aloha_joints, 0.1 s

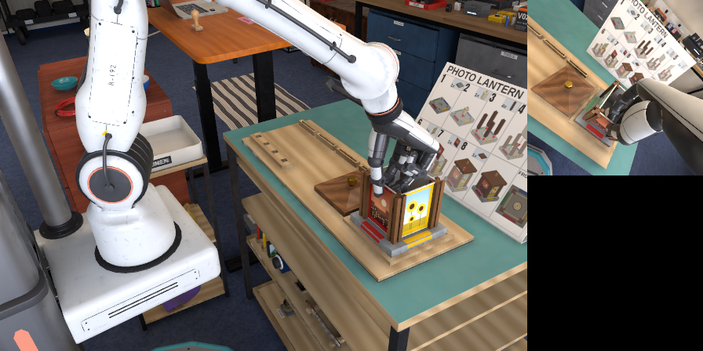R joints 26 10 116 11 36 -50, 548 -184 146, -20 -1 -98, 98 -1 -20, 0, tips 22 50 177, 33 69 172, 4 67 169, -14 61 79, -31 60 72. Torso joints 529. Base. Camera -48 -730 688, 41 74 -54, 85 -53 -7
[0.457, 0.174, 2.032, 0.185, 0.634, -0.877, 0.00, 0.022, 0.050, 0.177, 0.033, 0.069, 0.172, 0.004, 0.067, 0.169, -0.014, 0.061, 0.079, -0.031, 0.060, 0.072, 0.529, 0.000, 0.000, 0.000]

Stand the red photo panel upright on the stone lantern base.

[0.458, 0.173, 2.033, 0.187, 0.633, -0.878, 0.00, 0.023, 0.035, 0.177, 0.034, 0.076, 0.173, 0.001, 0.079, 0.175, -0.015, 0.061, 0.079, -0.031, 0.060, 0.072, 0.529, 0.000, 0.000, 0.000]
